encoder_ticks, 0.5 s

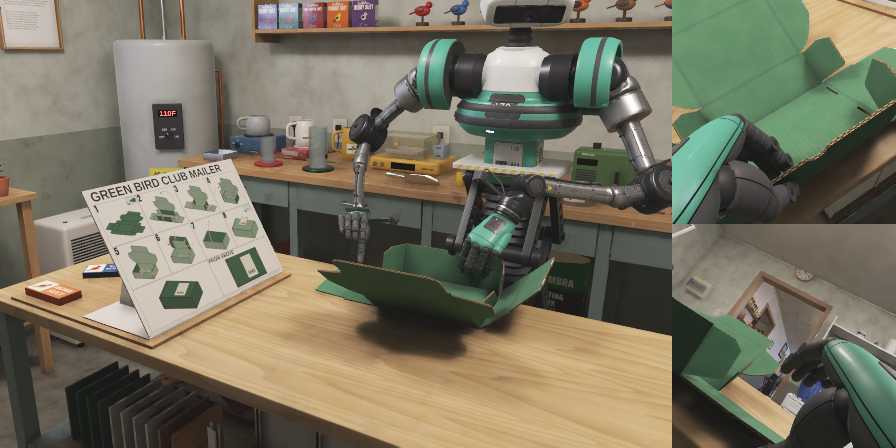R joints -15 54 -29 97 40 38 2, 420 -230 66, 74 40 -54, 48 24 84, 78, tips 15 0 124, 21 93 125, 4 93 125, -12 94 122, -28 95 107. L joints 16 34 -42 113 25 -61 49, 420 41 67, -9 -33 -94, -99 14 5, 0, tips 15 -39 123, 21 -53 125, 4 -52 125, -12 -50 121, -27 -51 109. Torso joints 360. Base. Camera 1620 443 522, -82 -51 -28, -53 85 0
1879,2665,1719,3155,2499,2476,2066,78,15,0,124,21,93,125,4,93,125,-12,94,122,-28,95,107,2236,2429,1565,3328,2335,1355,2600,0,15,-39,123,21,-53,125,4,-52,125,-12,-50,121,-27,-51,109,360,0,0,2048

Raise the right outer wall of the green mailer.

1988,2633,1659,3057,2440,2500,2147,77,15,0,124,22,94,125,4,93,125,-12,94,122,-27,95,107,2295,2410,1572,3300,2424,1272,2579,0,15,-62,113,20,-40,119,4,-43,121,-11,-46,119,-27,-51,109,360,0,0,2048
